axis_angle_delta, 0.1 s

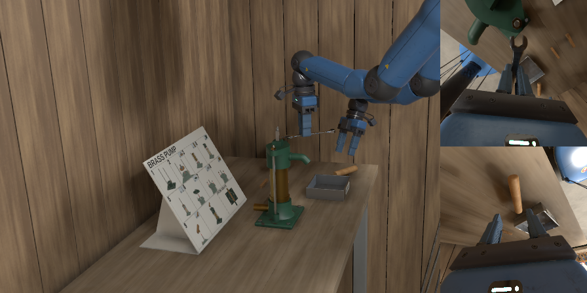R 459 -438 883, 21 31 -93, -82 57 0, 51. L 533 -107 1040, -1 0 -100, 56 -83 0, 13. Base. Camera 126 1576 1497, 37 -89 -27, -93 -37 -6

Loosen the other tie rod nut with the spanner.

right position: 0.0 0.0 0.0
left position: 0.1 -0.2 1.4; rotation: 0.17 0.00 0.99 3.0; gripper: 0.0
base: 0.0 0.0 0.0
